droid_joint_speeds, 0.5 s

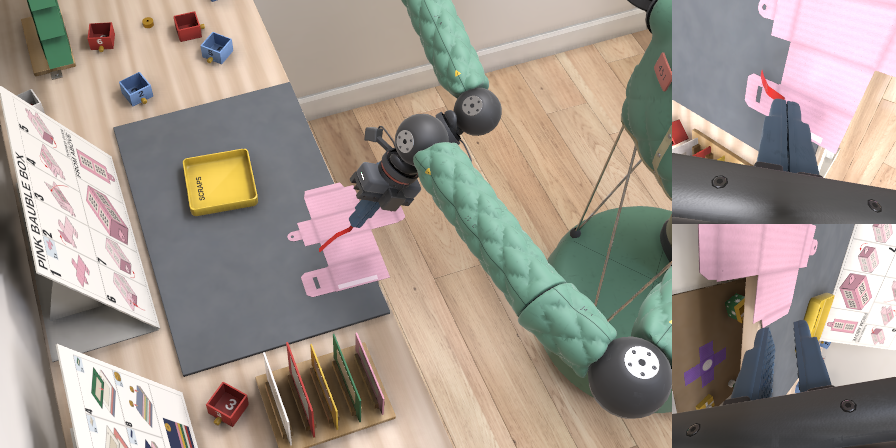R joints 102 37 -111 133 25 -86 173, 711 -56 70, 88 1 -47, 43 41 81, 18. L joints 89 37 -83 113 61 -88 -15, 797 68 107, 53 0 -85, -85 0 -53, 0. Torso joints 466. Base. Camera 1112 1064 1534, -16 -57 -81, -96 29 -1

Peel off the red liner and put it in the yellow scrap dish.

[-0.03, 0.01, 0.03, 0.01, -0.04, -0.03, -0.02, 0.84, 0.01, -0.39, 0.00, -0.47, -0.03, 0.03, -0.08, 1.00, -0.003, 0.000, 0.000, 0.000]
